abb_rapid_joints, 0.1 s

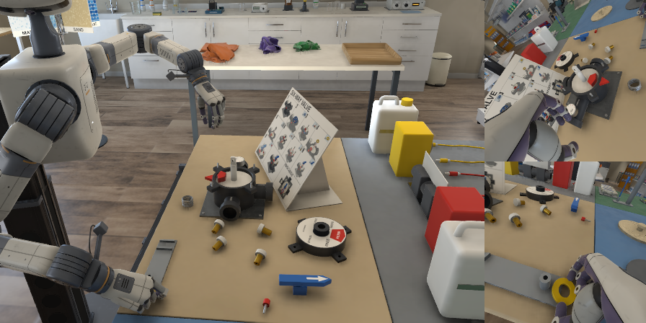R joints -42 8 49 124 66 -66 -9, 246 -416 820, 14 40 -90, 94 -35 -1, 23, tips 17 20 107, 17 73 107, 7 44 65, -10 40 58, -21 40 52. L joints 99 59 -103 120 87 -46 8, 480 142 1022, 0 0 -100, -57 82 0, 35, tips 15 -22 124, 23 -71 125, 7 -72 125, -10 -40 66, -21 -40 59. Torso joints 727. Base. Camera 358 -1137 1552, 16 87 -47, 98 -19 -2
T_ROB_R: MoveAbsJ [-42.0,7.6,49.4,124.3,65.8,-65.6,-9.2], vmax, fine, tool0;
T_ROB_R: g_MoveTo 23.4;
T_ROB_R: Set_thumb [16.9,20.1,106.5];
T_ROB_R: Set_index [17.0,73.0,107.4];
T_ROB_R: Set_middle [6.5,43.9,65.5];
T_ROB_R: Set_ring [-9.6,40.4,57.9];
T_ROB_R: Set_little [-21.1,39.8,52.4];
T_ROB_L: MoveAbsJ [99.5,58.5,-103.2,120.3,86.8,-46.5,8.2], vmax, fine, tool0;
T_ROB_L: g_MoveTo 34.6;
T_ROB_L: Set_thumb [15.2,-21.8,123.9];
T_ROB_L: Set_index [23.5,-71.2,125.4];
T_ROB_L: Set_middle [6.6,-71.7,125.0];
T_ROB_L: Set_ring [-9.8,-40.3,66.1];
T_ROB_L: Set_little [-21.0,-39.6,59.3];
Set_torso [727.4];
Set_base [0.0,0.0,0.0];

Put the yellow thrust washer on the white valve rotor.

T_ROB_R: MoveAbsJ [-39.3,5.6,52.1,125.5,64.9,-70.1,-9.9], vmax, fine, tool0;
T_ROB_R: g_MoveTo 8.2;
T_ROB_R: Set_thumb [17.0,24.4,105.4];
T_ROB_R: Set_index [17.4,69.3,106.0];
T_ROB_R: Set_middle [6.5,43.8,63.8];
T_ROB_R: Set_ring [-9.7,40.4,57.6];
T_ROB_R: Set_little [-20.9,40.3,51.8];
T_ROB_L: MoveAbsJ [99.5,58.5,-103.2,120.3,86.7,-46.4,8.2], vmax, fine, tool0;
T_ROB_L: Set_thumb [15.0,-21.8,123.9];
T_ROB_L: Set_index [23.5,-71.8,125.9];
T_ROB_L: Set_middle [6.6,-71.8,125.0];
T_ROB_L: Set_ring [-9.8,-40.4,66.2];
T_ROB_L: Set_little [-20.7,-39.6,59.3];
Set_base [0.0,0.2,0.0];
